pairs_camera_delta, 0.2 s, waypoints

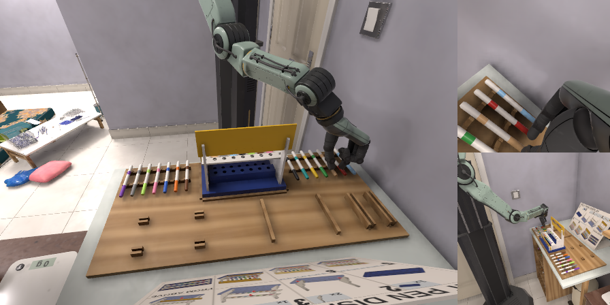R 325 34 640, 0 88 47, 100 -3 5, 3, tips 19 40 149, 21 72 150, 8 52 89, -13 49 80. Base. Camera 489, -1 -79 -62

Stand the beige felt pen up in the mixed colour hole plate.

position x=+1 y=+20 z=+15 grip=+1 thumb thumb_x=+0 thumb_y=-1 thumb_z=+0 index index_x=+0 index_y=+1 index_z=+0 middle middle_x=+0 middle_y=+0 middle_z=+0 ring ring_x=+0 ring_y=+0 ring_z=+0 | base forward=+0 left=+0 turn_left=+0.0
